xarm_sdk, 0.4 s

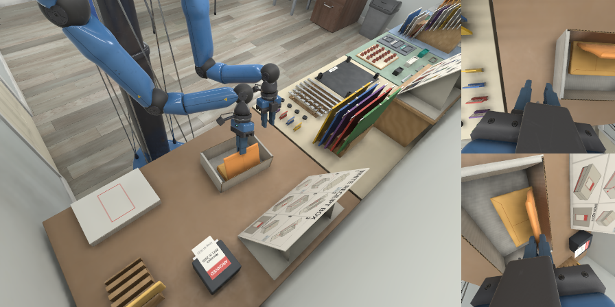R 507 61 138, 37 -31 -87, 87 -21 45, 8. L 485 262 132, 28 -11 -95, -36 -93 0, 28. Base. Camera 833 -425 914, -36 46 -81, 72 69 7
right.set_servo_cartesian([507.1, 61.2, 137.6, 152.9, 10.9, 70.6])
right.set_gripper_position(74)
left.set_servo_cartesian([485.4, 261.8, 131.9, 179.8, -17.7, -21.1])
left.set_gripper_position(251)
base.move(0.0, 0.0, 0.0)

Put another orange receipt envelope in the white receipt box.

right.set_servo_cartesian([504.6, 61.7, 98.2, 162.6, 11.5, 72.4])
right.set_gripper_position(614)
left.set_servo_cartesian([485.2, 261.8, 132.0, 179.8, -17.8, -21.1])
base.move(0.0, 0.1, 0.0)
